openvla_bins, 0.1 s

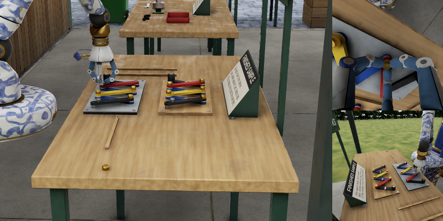R -237 -99 2057, 0 94 34, 8 -33 94, 13, tips 0 -15 132, 11 7 132, -13 7 132. Base. Camera 1491, 0 -94 -34

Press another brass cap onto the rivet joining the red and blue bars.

128 127 128 128 128 128 16 128 128 128 128 128 128 128 128 128 128 128 128
